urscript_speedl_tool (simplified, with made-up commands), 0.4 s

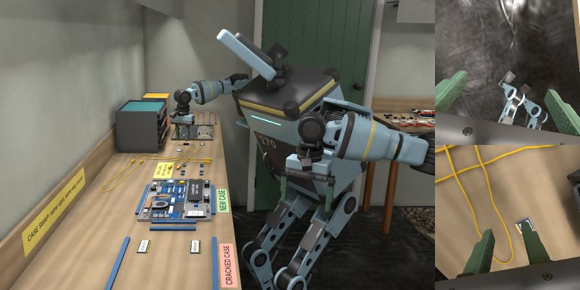R -167 515 1866, -1 100 0, -97 -1 25, 38. L 246 439 964, 0 100 0, -86 0 51, 110. Base. Camera 591, 0 28 96, 100 -1 0

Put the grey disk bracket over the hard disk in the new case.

right: speedl(in_tool([-0.224, 0.045, 0.022, 0.00, 0.00, -0.45]), a=5)
right: rq_move(166)
left: speedl(in_tool([0.000, 0.000, 0.000, 0.00, 0.00, 0.00]), a=5)
left: rq_move(0)
set_base([0.000, 0.000, 0.000])
